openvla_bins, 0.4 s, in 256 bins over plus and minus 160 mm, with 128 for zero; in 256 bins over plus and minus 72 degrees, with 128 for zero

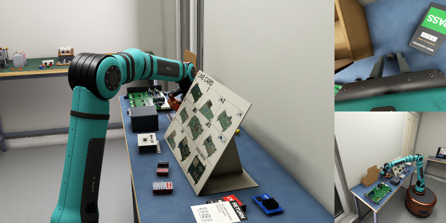R 135 9 1514, 30 76 57, 28 50 -82, 37. Base. Camera 1422, -2 -94 -35

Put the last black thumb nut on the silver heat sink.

128 129 128 128 128 128 85 128 128 128
